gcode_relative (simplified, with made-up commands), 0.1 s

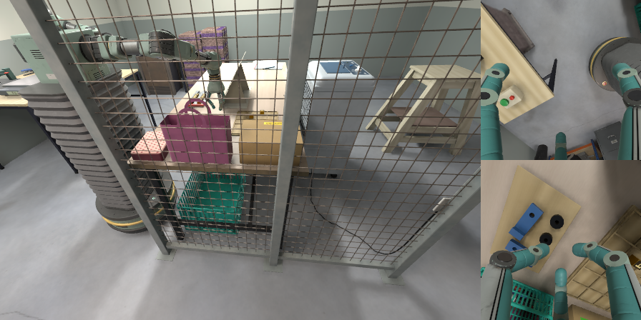R 158 -686 98, 0 -1 -100, 7 -100 1, 37, tips 0 -26 147, 23 13 147, -23 13 146. L 467 421 266, 0 -1 -100, 0 -100 1, 142, tips 0 82 147, 71 -41 147, -71 -41 147. Base. Camera -898 -1017 579, 76 16 -63, 17 -98 -5

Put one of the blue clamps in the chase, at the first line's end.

T1 G91 G1 X0.1 Y-2.3 Z-1.9 A0.2 B0.0 C0.0 S37.4
T2 G91 G1 X0.0 Y-2.7 Z1.0 A0.1 B0.0 C0.0 S142.1
M100 (base) 0.1 -1.0 0.0
